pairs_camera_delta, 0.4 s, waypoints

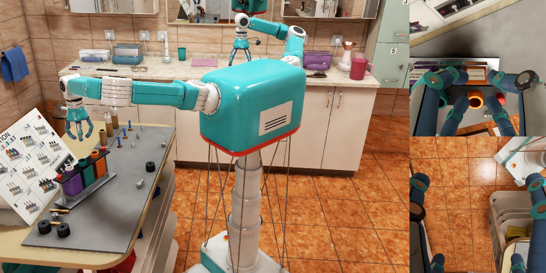R 189 -398 1932, 0 89 46, -78 29 -56, 126, tips 0 -73 123, 72 0 123, 0 72 123, -72 0 123. L -491 -3 1433, 0 89 46, -30 -43 85, 33, tips 0 23 123, 23 0 123, 0 -23 123, -23 0 123. Base. Camera 868, 0 -88 -47

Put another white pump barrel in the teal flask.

R: position x=+0 y=+0 z=+0 rotation rx=-0.1 ry=+0.0 rz=+0.0 index index_x=+0 index_y=+0 index_z=+0 ring ring_x=+0 ring_y=+0 ring_z=+0 | L: position x=+5 y=-58 z=+131 rotation rx=+0.3 ry=-0.2 rz=+0.3 grip=-1 thumb thumb_x=+0 thumb_y=-1 thumb_z=+0 index index_x=+0 index_y=+0 index_z=+0 middle middle_x=+0 middle_y=+0 middle_z=+0 ring ring_x=+0 ring_y=+0 ring_z=+0 | base forward=+0 left=+0 turn_left=+0.0
